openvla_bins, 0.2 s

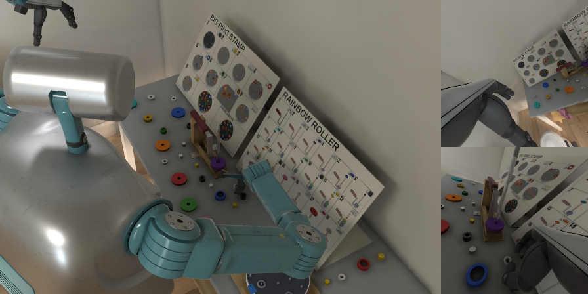R 54 111 1500, -31 59 74, 28 -69 67, 12, tips 17 28 106, 17 66 108, 6 44 74. L -444 -307 1349, -1 69 72, -66 54 -53, 96, tips 15 12 123, 21 -106 124, 4 -106 125. Base. Camera 1975, 1 -69 -72

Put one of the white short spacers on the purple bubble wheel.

126 133 134 128 128 128 34 128 128 128 128 128 128 128 128 128 128 128 128 128 128 128 255 128 128 128 128 128 128 128 128 128 128 128 128
